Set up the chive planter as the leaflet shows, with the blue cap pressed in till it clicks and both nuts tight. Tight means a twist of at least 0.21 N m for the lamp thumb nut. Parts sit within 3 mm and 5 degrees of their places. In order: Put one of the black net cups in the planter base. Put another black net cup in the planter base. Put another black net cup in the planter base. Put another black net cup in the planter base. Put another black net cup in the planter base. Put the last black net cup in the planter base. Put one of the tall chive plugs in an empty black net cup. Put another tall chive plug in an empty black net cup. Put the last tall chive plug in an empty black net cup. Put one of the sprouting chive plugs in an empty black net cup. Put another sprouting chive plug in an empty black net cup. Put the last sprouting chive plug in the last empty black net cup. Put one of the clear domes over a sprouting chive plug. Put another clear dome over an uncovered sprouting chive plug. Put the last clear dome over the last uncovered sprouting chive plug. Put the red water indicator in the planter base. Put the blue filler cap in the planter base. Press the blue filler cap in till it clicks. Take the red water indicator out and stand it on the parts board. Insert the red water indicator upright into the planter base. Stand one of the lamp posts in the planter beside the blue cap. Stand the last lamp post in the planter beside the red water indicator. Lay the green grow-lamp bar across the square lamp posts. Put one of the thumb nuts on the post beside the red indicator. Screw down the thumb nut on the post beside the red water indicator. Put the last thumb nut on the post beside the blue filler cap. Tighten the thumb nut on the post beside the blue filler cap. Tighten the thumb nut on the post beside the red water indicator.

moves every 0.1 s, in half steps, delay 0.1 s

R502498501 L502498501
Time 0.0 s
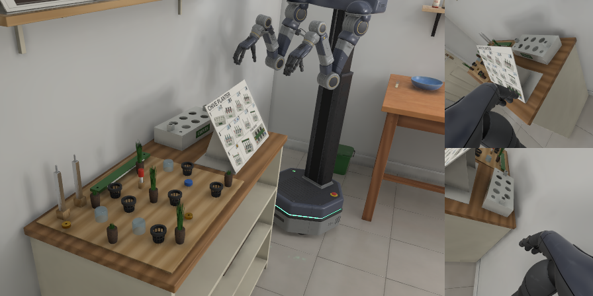C527 R545644813500600500420500440096t515488623i521606624m504606625r487607622l472604602e591655865 L600637752500600500580500560096t515512623i521394624m504394625r487393622l472396602e653654780

hold
Ri501500500r500489501l500498501
Ri502500500m501500500r500458494l502476507
Ri502500500m502500500r502437467l506446496
Rm502500500r503450448l507439468
Rr502477457l505462455
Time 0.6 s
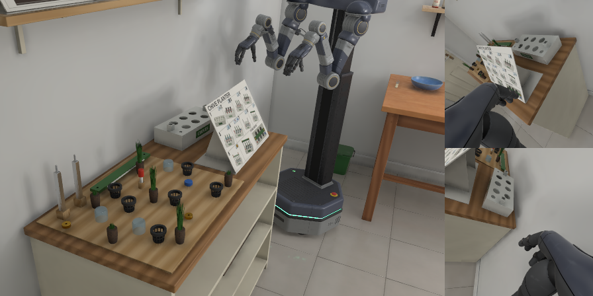C527 R545644813500600500420500440096t515488623i523605624m505606625r488550602l476562605e591655865 L600637752500600500580500560096t515512623i521394624m504394625r487393622l472396602e653654780

Rl501489465
Rl500500486
Rr500500498l501500497
R502496501r500500498l501500498 L502496501
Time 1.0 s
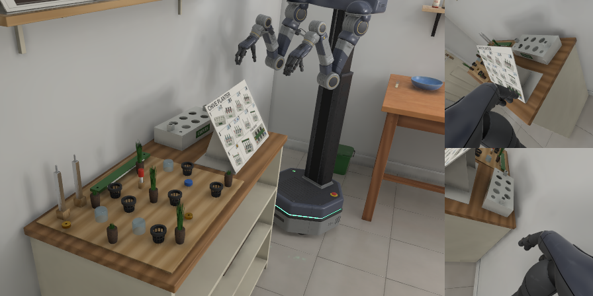C527 R545644813500600500420500440096t515488623i523606624m506606625r490539570l478538563e591655865 L600637752500600500580500560096t515512623i521394624m504394625r487393622l472396602e653654780

R502484501r500500498e500484500 L502484501e502484501
R503468500r500500498l500500498e502466501 L503468502e503468502
R504454501r500500498e498456499 L504454501e498456499
R503446502l500500499e492454494 L504446501e486454505
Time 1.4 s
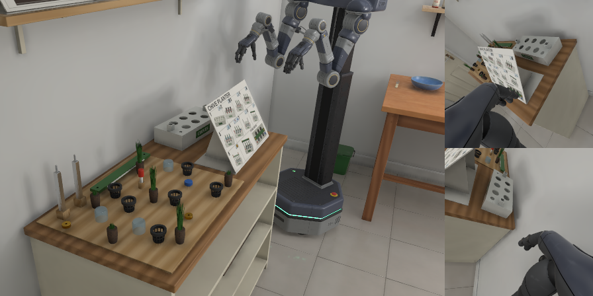C527 R544639813500600500420500440096t515488623i523606624m506606625r490539568l479538561e591648865 L600632752500600500580500560096t515512623i521394624m504394625r487393622l472396602e652647779

R502448501r500501499l500501499e494454495 L502450501e489454504
R502456501r500501499e498458499 L500456503e496458502
R502458501e500458500 L502458501e501458498
R502458501e500458500 L503456500e501458498
